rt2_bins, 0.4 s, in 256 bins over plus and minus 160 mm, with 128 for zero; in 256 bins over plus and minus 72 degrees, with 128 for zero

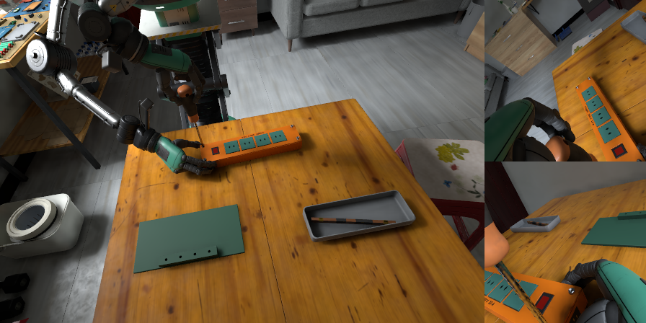R 475 31 705, -24 80 -55, 96 27 -1, 68, tips 15 7 124, 24 91 125, 6 90 125, -10 43 56, -22 42 51. L 457 26 894, -6 2 -100, 14 -99 -3, 24, tips 15 -28 124, 23 -65 125, 6 -67 126, -10 -43 56, -21 -38 54. Base. Camera 969 127 1237, -64 1 -77, 13 99 -10

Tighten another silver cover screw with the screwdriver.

0 128 128 128 128 128 128 112 128 128 128 128 128 128 128 128 128 128 128 128 128 128 128 128 127 128 127 127 100 232 128 128 128 128 128 128 128 128 128 128 128 128 128 128 128 128 128 128
